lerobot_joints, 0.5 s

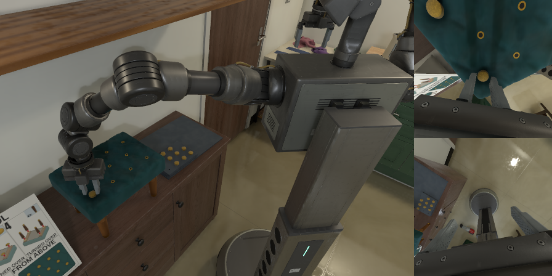R joints 159 8 -123 113 -40 55 -160, 381 -70 581, 0 0 -100, 0 -100 0, 110. L joints 52 126 -108 86 -41 24 56, -38 778 252, 0 0 -100, -2 -100 0, 29. Torso joints 876. Base. Camera -652 525 970, 76 -14 -64, -14 -99 6
{"right_j1.pos": 159.2, "right_j2.pos": 8.3, "right_j3.pos": -122.6, "right_j4.pos": 113.2, "right_j5.pos": -40.5, "right_j6.pos": 55.1, "right_j7.pos": -159.9, "right_grip.pos": 100, "left_j1.pos": 52.4, "left_j2.pos": 126.3, "left_j3.pos": -108.0, "left_j4.pos": 85.6, "left_j5.pos": -41.3, "left_j6.pos": 24.4, "left_j7.pos": 55.9, "left_grip.pos": 26, "t1.pos": 876.5, "forward.pos": 0.0, "left.pos": 0.0, "turn_left.pos": 0.0}

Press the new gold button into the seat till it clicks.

{"right_j1.pos": 159.2, "right_j2.pos": 8.3, "right_j3.pos": -122.5, "right_j4.pos": 113.2, "right_j5.pos": -40.5, "right_j6.pos": 55.1, "right_j7.pos": -159.9, "right_grip.pos": 100, "left_j1.pos": 52.6, "left_j2.pos": 126.1, "left_j3.pos": -108.2, "left_j4.pos": 85.5, "left_j5.pos": -41.2, "left_j6.pos": 24.3, "left_j7.pos": 55.9, "left_grip.pos": 11, "t1.pos": 876.5, "forward.pos": 0.0, "left.pos": 0.0, "turn_left.pos": 0.0}
